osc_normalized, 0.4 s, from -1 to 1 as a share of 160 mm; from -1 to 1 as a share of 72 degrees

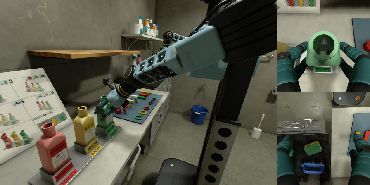R 347 -347 255, 0 0 -100, 0 100 0, 112, tips 19 -66 131, 19 66 131, -19 66 131, -19 -66 131. L 405 406 107, 64 2 -77, 3 -100 0, 57, tips 19 37 133, 19 -36 133, -19 -36 133, -19 36 133. Base. Camera 70 795 376, 39 -86 -34, -90 -43 4

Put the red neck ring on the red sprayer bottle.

[0.000, 0.000, 0.000, 0.000, 0.000, 0.000, -1.00, 0.000, 0.000, 0.000, 0.000, 0.000, 0.000, 0.000, 0.000, 0.000, 0.000, 0.000, 0.000, 0.000, 0.000, 0.000, 0.000, 0.000, 0.000, -0.99, 0.000, 0.100, -0.010, 0.000, -0.122, -0.015, 0.000, -0.127, -0.017, 0.000, 0.120, -0.015, 0.000, 0.000, 0.000]
